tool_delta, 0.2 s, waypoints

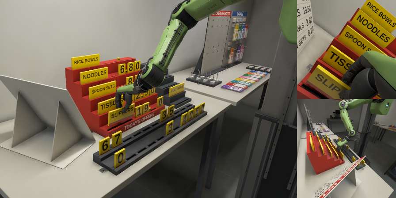R -82 420 938, -13 98 12, -77 -18 61, 3, tips 15 38 124, 23 56 125, 6 56 125, -10 43 56. Base. Camera 526, 2 36 93, 100 -7 0

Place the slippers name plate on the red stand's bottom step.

R505500508502501499497t502515495i499493497m499494497r500500500 B500500500
